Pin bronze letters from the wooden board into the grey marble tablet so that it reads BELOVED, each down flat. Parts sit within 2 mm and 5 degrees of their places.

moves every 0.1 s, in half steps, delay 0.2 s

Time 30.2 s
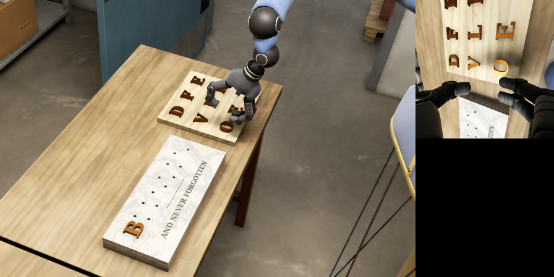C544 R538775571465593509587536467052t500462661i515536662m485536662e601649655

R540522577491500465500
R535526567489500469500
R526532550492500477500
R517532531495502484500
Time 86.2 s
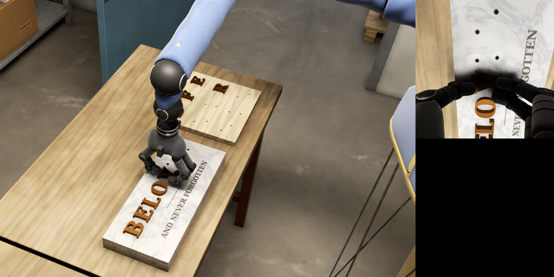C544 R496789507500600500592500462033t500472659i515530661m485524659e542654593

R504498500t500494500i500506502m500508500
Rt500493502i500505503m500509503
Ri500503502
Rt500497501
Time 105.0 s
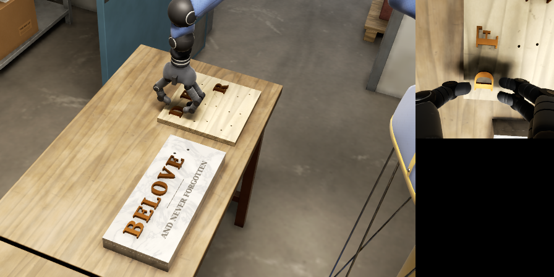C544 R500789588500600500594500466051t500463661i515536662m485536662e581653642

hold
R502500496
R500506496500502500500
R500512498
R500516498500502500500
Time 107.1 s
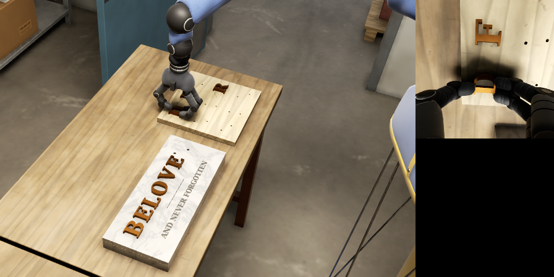C544 R499795588500600500593500464035t500471660i515527661m485528661e580656641

Rt500506496i500494497m500493497
Rm500494498
Rt500508497i500493498m500493498
hold
Ri500493497
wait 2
R502496498
R504494498
R504490498
R502486498
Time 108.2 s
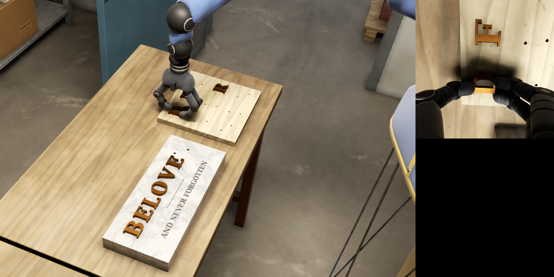C544 R499795588500600500593500464034t500470659i515526660m485527660e580656641

R502480498
R502476498
R502474498
R502476498e498486498
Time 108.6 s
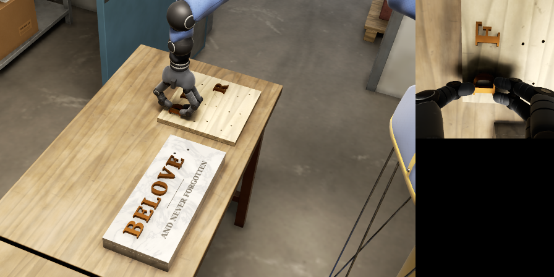C544 R499792588500600500593500464034t500470659i515526660m485527660e580655642

R502478498e496488498
R502482498
hold
hold
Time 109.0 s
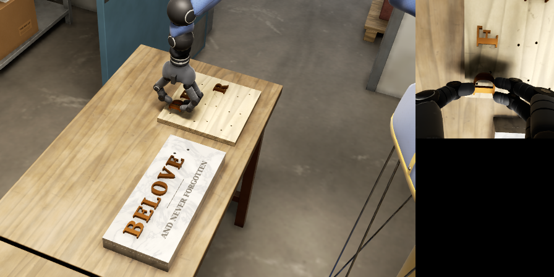C544 R499788588500600500593500464034t500470659i515526660m485527660e581652642

hold
hold
R502486496
R502472494
R505454486502500506500
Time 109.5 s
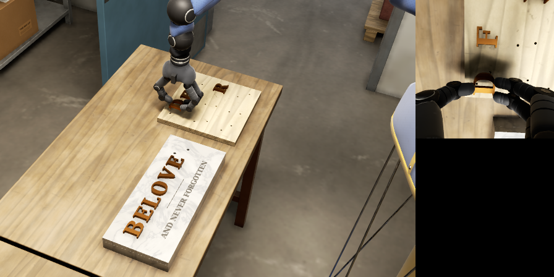C544 R500788588500600500593500464034t500470659i515526660m485527660e581652642

R508442473505500516500
R512436451508500523500
R514436429508500529500
R515446409507500532500
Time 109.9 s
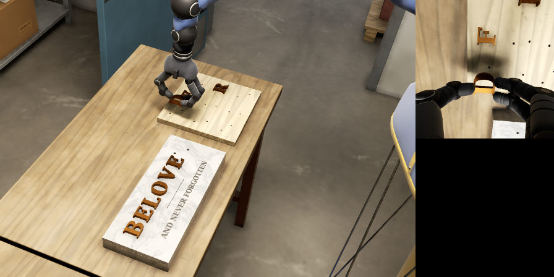C544 R500779585494600501593506464034t500470659i515526660m485527660e584649645

R518460398502498530500
R516478396499498518500e472500478
R516490394496498506500e453498462
R512502395493498489500e435500445
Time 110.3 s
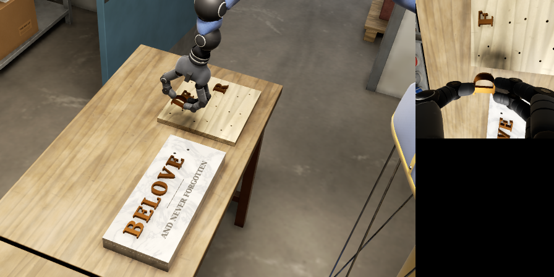C544 R502768567472596506590528465034t500470659i515526660m485527660e585647645

R510510397492498477500e429504437
R509524413495498468500e424510428
R506536429495500464500e430514427
R504542456498500470500e447526440
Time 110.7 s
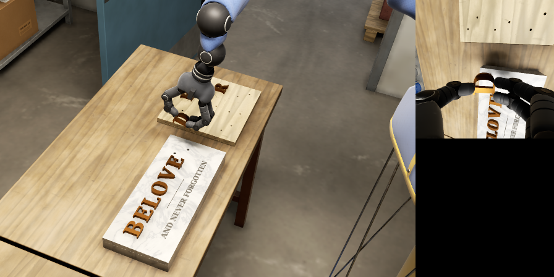C544 R505769545477597502591522465034t500470659i515526660m485527660e572646633

R502536474498500478500e465524459
R503528488499500488500e482524481
R502518496e494518494
R504514500e498510498
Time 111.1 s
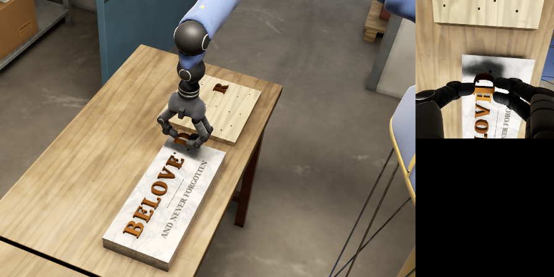C544 R507778534499600500594501465034t500470659i515526660m485527660e559650620

R502508498e498506500
R502508498
R500506498
R502504498
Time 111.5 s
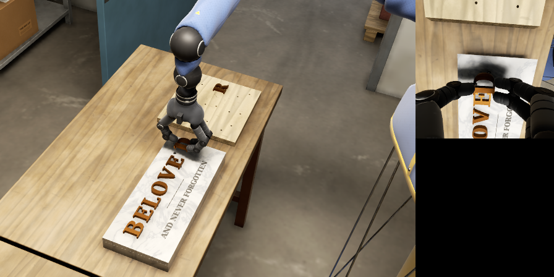C544 R507782534500600500594500465034t500470659i515526660m485527660e558652619

hold
R504498498
R502498498t500509496m500494499
hold
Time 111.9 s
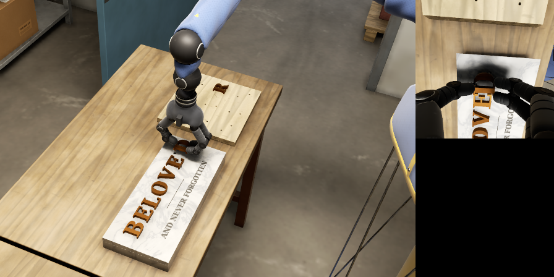C544 R507783534500600500594500465034t500470659i515526660m485527660e558653619

hold
hold
R502498498
R502502498
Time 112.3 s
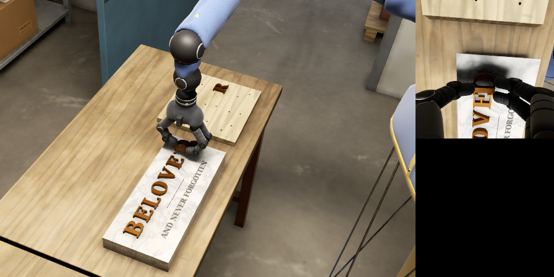C544 R507784534500600500594500465034t500470659i515526660m485527661e558653619

R500504496
R500506496
R502506496
R502508498
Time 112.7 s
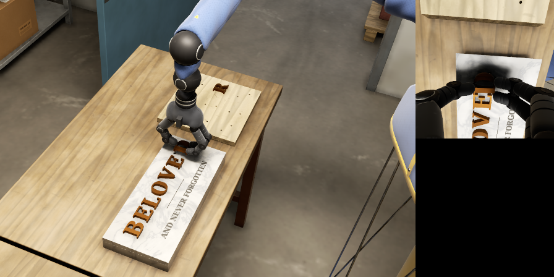C544 R506785533500600500594500465034t500470659i515526660m485527661e558654618

R502508498
R502508498
R502508498
R502508498
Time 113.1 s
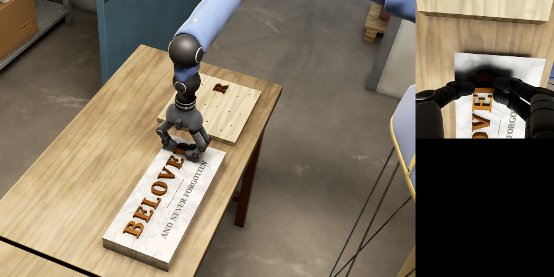C544 R506787533500600500594500465034t500470659i515526660m485527661e557655618

R502506498
R502508498
R502496498
hold
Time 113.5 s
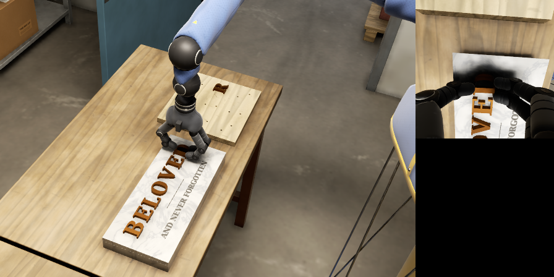C544 R506789533500600500594500465034t500470659i515526660m485527661e557656618

R502498498
hold
hold
hold
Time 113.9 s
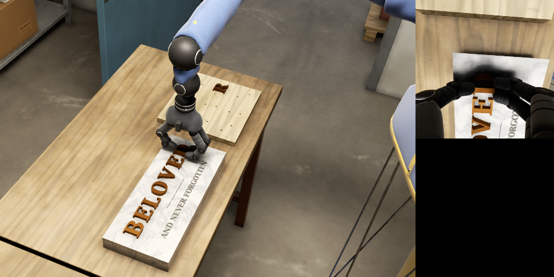C544 R506788533500600500594500465034t500470659i515526660m485527661e557656618

hold
R502492496
R502486496
R502480498
R502478498
R502482498
